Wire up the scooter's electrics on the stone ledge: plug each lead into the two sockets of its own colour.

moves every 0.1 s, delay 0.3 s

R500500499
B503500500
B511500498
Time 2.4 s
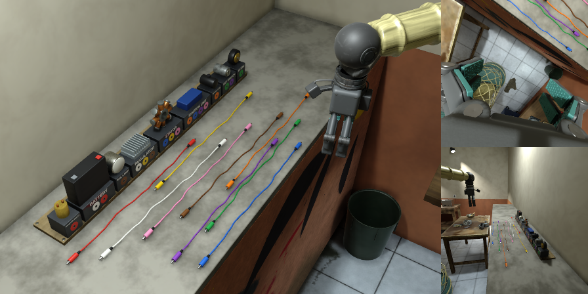C542 R570689465500600500532500595112e684627502

B522500497
B533500495
B543500494
B551500492
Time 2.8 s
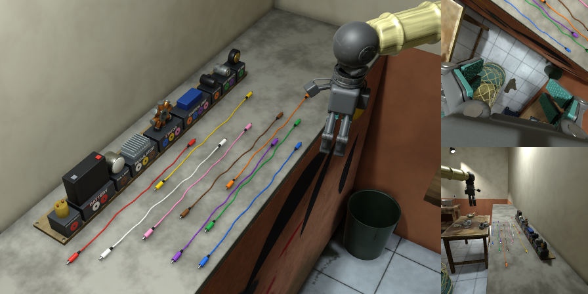C542 R568688466500600500532500595112e683627502

B557499491
B562499491
B564500493
R499500500 B564500492
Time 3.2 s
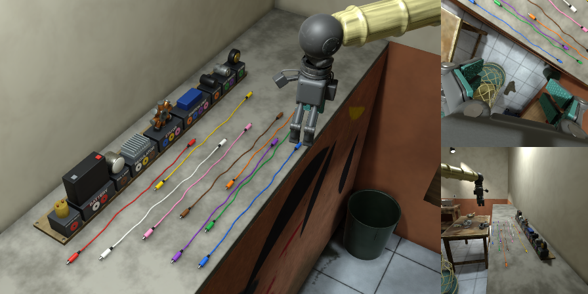C542 R551689475500600500534500594112e668627508

B562499490
B559499491
B552500494
B545500496
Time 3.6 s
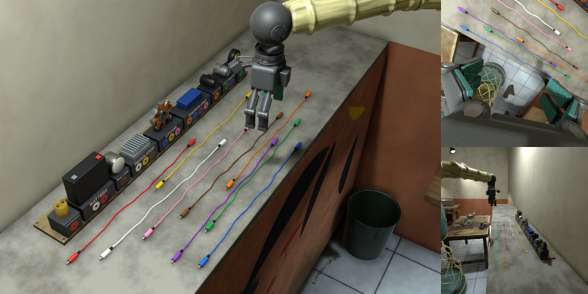C542 R528689488500600500536500593112e647627518

B536500495
B525500496
B513500498
hold
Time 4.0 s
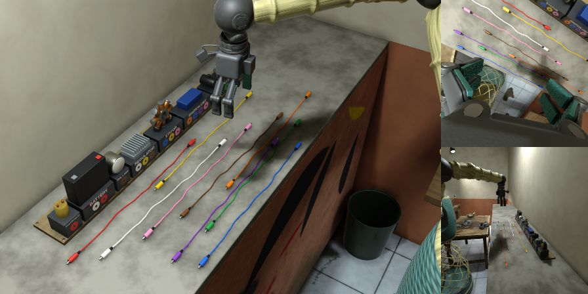C542 R510689499501600500538500592112e629627527

hold
hold
hold
hold
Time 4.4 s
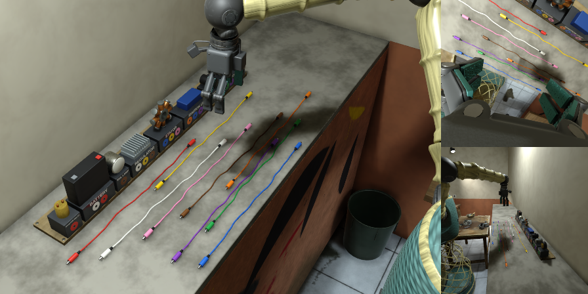C542 R507689501500600500539500592112e624627529

hold
hold
hold
hold
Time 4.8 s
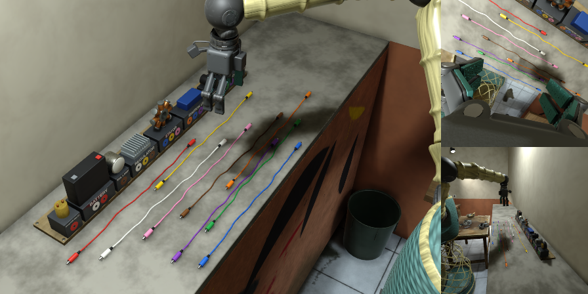C542 R507689501500600500539500592112e624627529

hold
R492504492500499500500
R483509483500498500500
R472515473500496500500
R464520466500495500500e458496486
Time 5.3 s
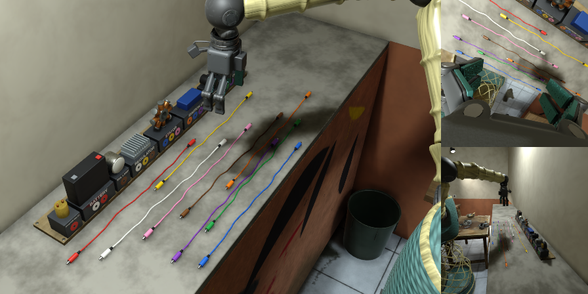C542 R507689501500600500539500592112e624627529

R460523462500494500500e452499484
R459524462500494500500e451500482
R459523461500495501500e451501480
R459523460500495501500e452503478
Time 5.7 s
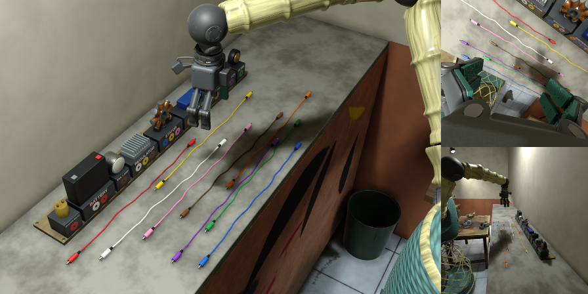C542 R496695491501600500534500594112e611625524

R459523460500494501500e452506477
R459523461500494501500e452508476
R459523461500494501500e453510475
R459523461500494501500e454513473
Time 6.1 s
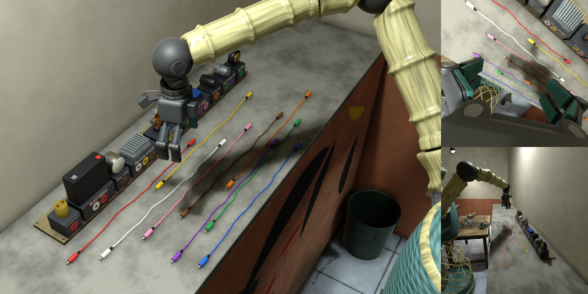C542 R478705475501600500526500597112e589625515

R461522463499495501500e457514473
R465520466499495501500e462514475
R474515475e472511481
R483510483500498501500e482508487
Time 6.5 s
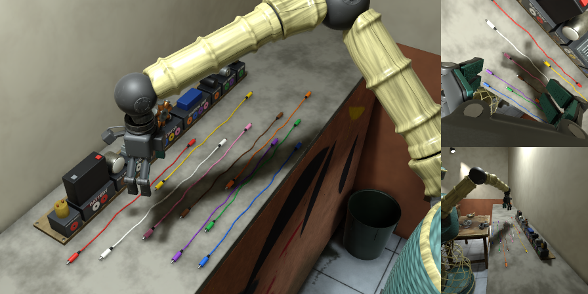C542 R460715458501600501517499599112e567630504

R490505490e489505492
R493503494500499501500e494503496
R496502496
R499501498
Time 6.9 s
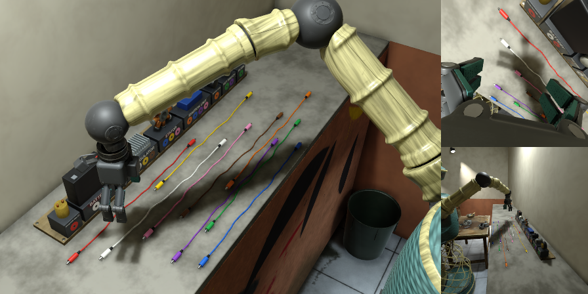C542 R448722446501600500512500599112e553635494

hold
hold
hold
hold
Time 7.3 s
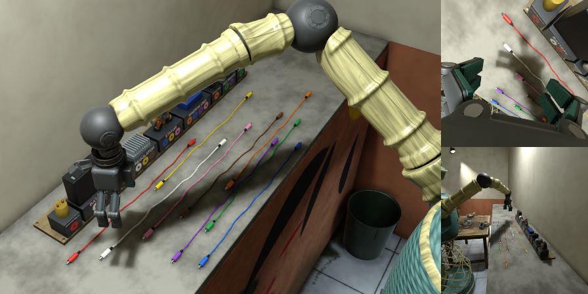C542 R446723445500600500511500599112e552636494

R496503498500494500460
R490507497500487500460
R483513496500478500460
R478517494500471500460e480526498
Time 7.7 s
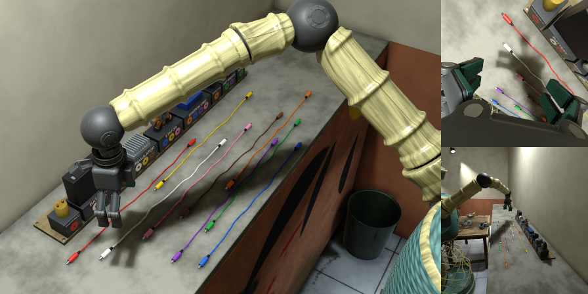C542 R446723445500600500510500600112e552636494

R475519493500467500464e477530497
R474519493500465501500e476530495
R474519492500465501500e477529492
R474521492500465501500e477530490
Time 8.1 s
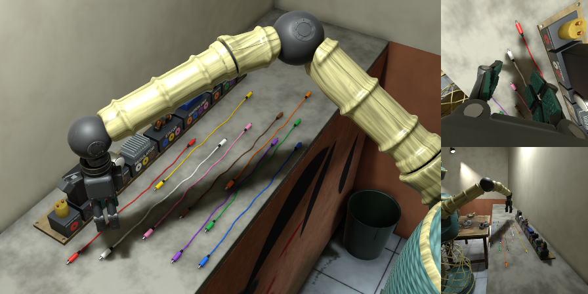C542 R439729443501600500474500597046e546643493

R474522495500468501500e479528490
R475523497500474501500e481528491
R482521501500484501500
R489518503
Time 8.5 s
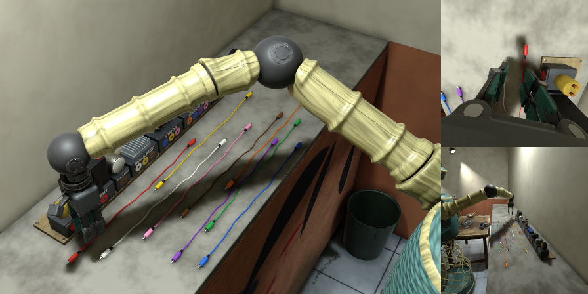C542 R427738440500600500429500570033e536656490

R493510503500499501500
R497506502
R499503501
R500501500501500500500
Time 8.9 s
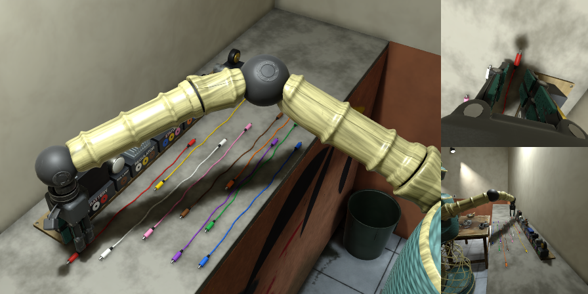C542 R420747441500600500416500555033e529667486

hold
R500499499500500500500
R500500500
hold
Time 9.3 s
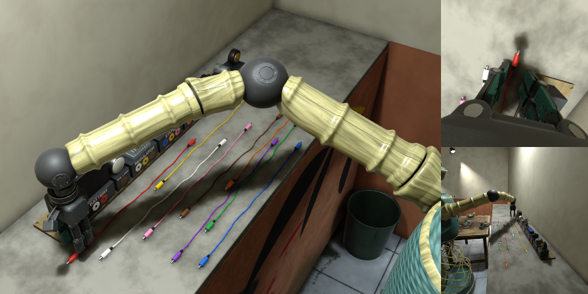C542 R419748441500600500416500555033e529667486

R500501500500499500487
R502508498500497500500
R503516497500495500500
R502518498500496500500
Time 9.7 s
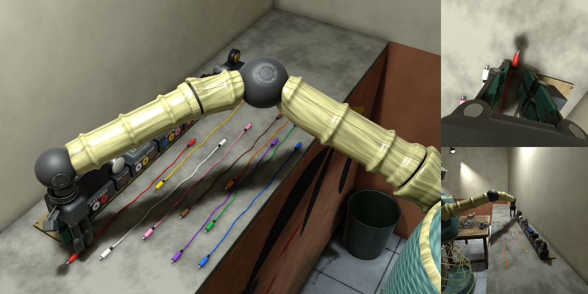C542 R419748441500600500416500554033e529667486

R500515500
R500512500e498508502
R501509499e498507502
hold
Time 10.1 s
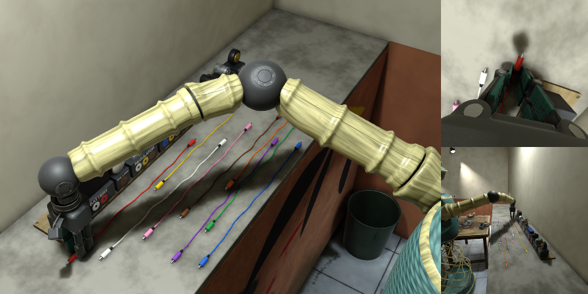C542 R420755441500600500413500550020e528670486

R500505500500500500480
R500505500
hold
hold
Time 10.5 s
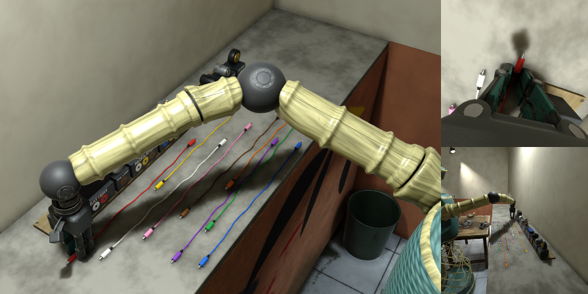C542 R420756441500600500413500550020e527671487

hold
hold
hold
hold
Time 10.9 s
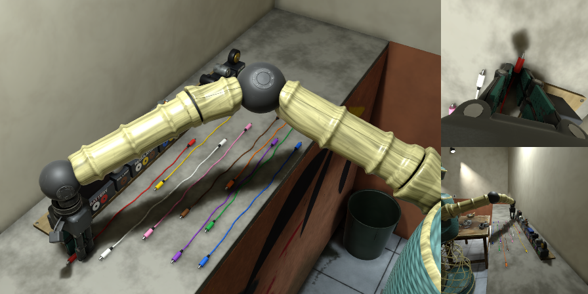C542 R420756441500600500413500550011e527671487

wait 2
R501493499
R503482499
R507467497500502500500e508482502
R511460494500507500500e510478502
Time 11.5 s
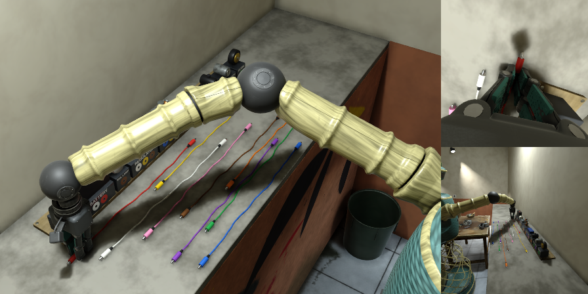C542 R420756440500600500413500550010e528671487

R511472496499519500500e510479502
R510490498499531500500e508483501
R508500501499536500500e507486501
R508501501499537501500e508486501
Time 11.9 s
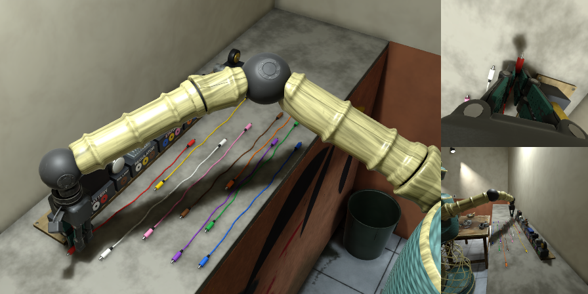C542 R423744439499600500416499554010e531664487

R509501501499537501500e508485500
R509500501500537501500e508484498
R508501502500537501500
R508502501500537501500
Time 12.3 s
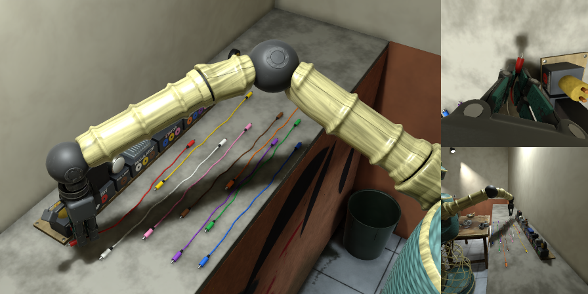C542 R427742439498600499453500588010e534657488

R508501501500537501500e506483492
R508501501500536501500e506484492
R505506502500531501500e503489492
R501511504500525501500e499495492
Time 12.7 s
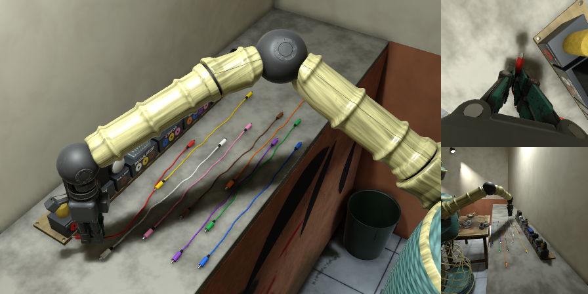C542 R430743440496600500507500600010e537649486

R496515505500514500500e495503495
R493515505500505500500e493509498
R493510504
R495504503
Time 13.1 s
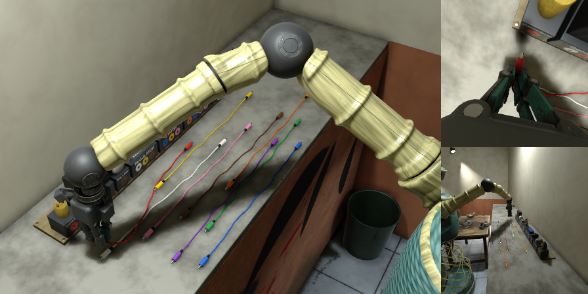C542 R432746441495600503553500585010e538645482

R497500502
hold
hold
hold
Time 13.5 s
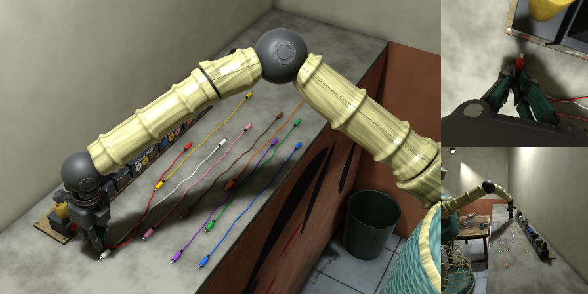C542 R430750443496600503555500583010e536648482

hold
R496499502
R491498506
R489499507
R490500506
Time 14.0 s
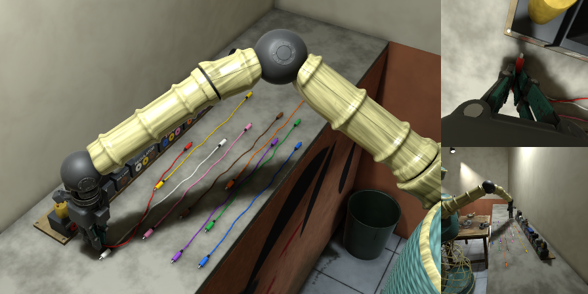C542 R429750443496600503555500584010e536648482

R491500505
R492500505
hold
R495500502
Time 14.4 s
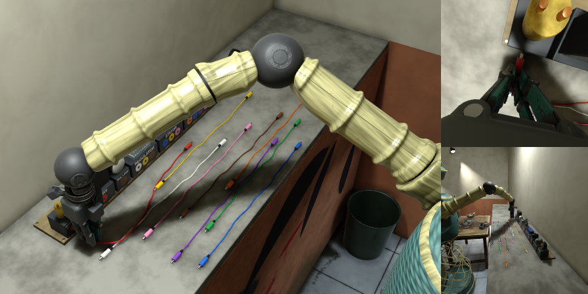C542 R425750446496600503555500584010e534650481

hold
hold
R493500504
R490500505
R488500507
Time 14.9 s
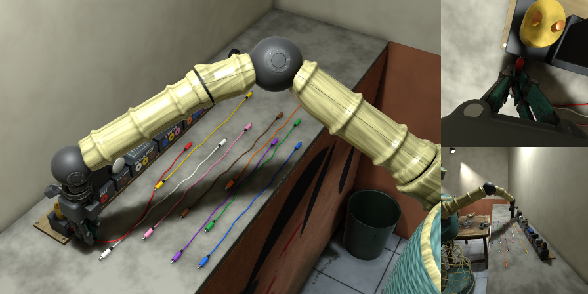C542 R424750447497600503555500583010e533652481

R489500506
R488500506
Re499503502
hold
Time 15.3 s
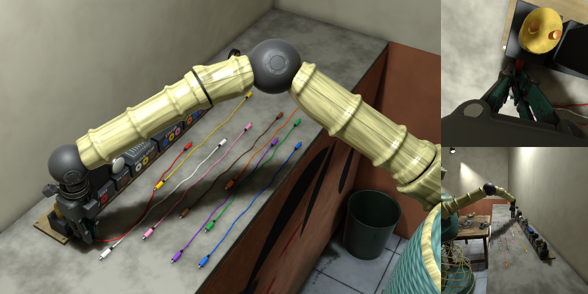C542 R423750447498600502555500583010e533653480

R489501507
R490501506
R495500503
R500500500502499503510
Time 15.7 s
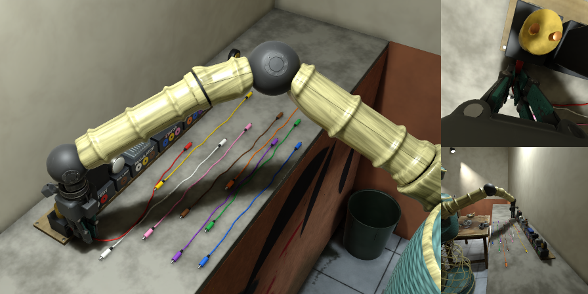C542 R423749447499600502555499583010e532654481

R501499499
R500499499501500502500
hold
hold
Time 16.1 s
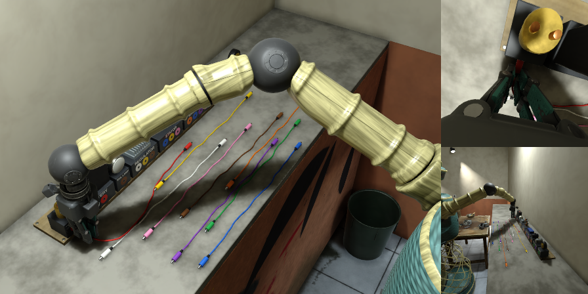C542 R423750447497600503555499584010e533653481

hold
hold
hold
R501498500
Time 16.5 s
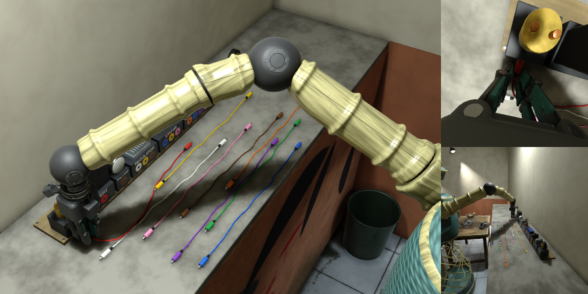C542 R423749447496600503555500583020e533652481

R504489498
R509480498500501500513
R522479508500509500500e519479512
R534484524500518500500
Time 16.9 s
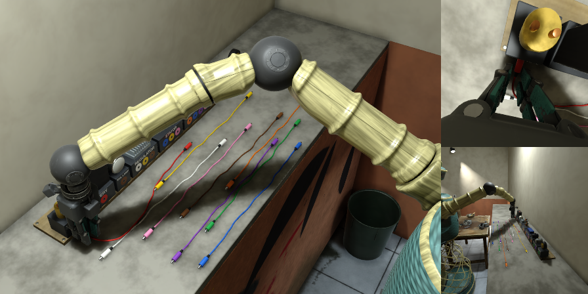C542 R423749447496600503555500584020e534652481

R537491541499524499500
R536497551498528499500e532481527
R534500554499530499500e532485529
R534500556499530499500e532485526
